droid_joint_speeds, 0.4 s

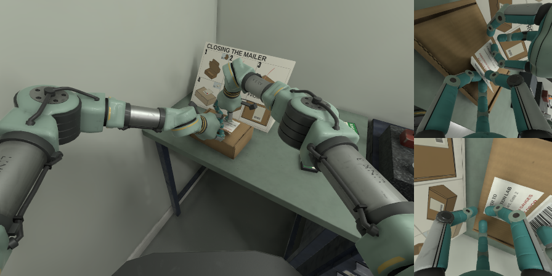R joints 84 4 -85 33 -128 79 62, 756 -92 84, 37 4 -93, -56 81 -19, 21, tips 0 -20 146, 16 4 144, -17 10 147. L joints 91 15 -114 86 -147 36 58, 659 -60 88, 59 -49 -64, 50 -41 76, 7, tips 0 12 146, 8 -6 145, -10 -6 145. Torso joints 433. Base. Camera 109 0 572, 72 -2 -69, -2 -100 0

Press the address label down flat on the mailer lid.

[-0.01, 0.31, -0.08, 0.72, -0.14, 0.10, 0.40, 0.78, 0.000, 0.000, 0.000, 0.005, 0.013, 0.002, 0.000, 0.000, 0.000, 0.01, 0.01, 0.00, 0.01, -0.01, 0.01, 0.00, 0.95, 0.000, 0.000, 0.000, 0.004, 0.000, -0.001, 0.000, 0.000, 0.000, 0.000, 0.000, 0.000, 0.000]
